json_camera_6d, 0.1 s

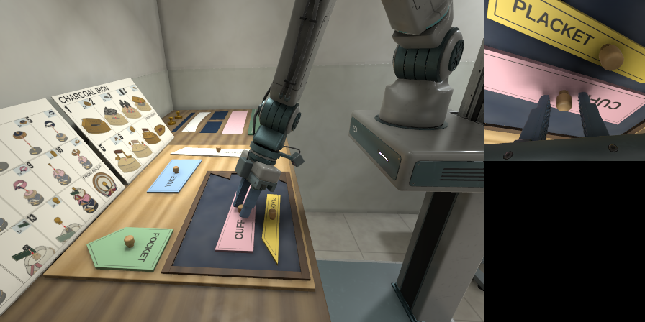R 0 106 568, -35 90 24, 38 37 -84, 33. Base. Camera 369, -3 -91 -42
{"arm": {"position": [0.000, 0.106, 0.568], "rotation": [0.853, 0.206, 0.480, 0.384, 0.374, -0.844], "gripper": 0.033}, "base": [0.000, 0.000, 0.000]}

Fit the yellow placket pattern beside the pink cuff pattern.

{"arm": {"position": [-0.001, 0.101, 0.566], "rotation": [0.853, 0.205, 0.480, 0.384, 0.374, -0.844], "gripper": 0.050}, "base": [0.000, 0.000, 0.000]}
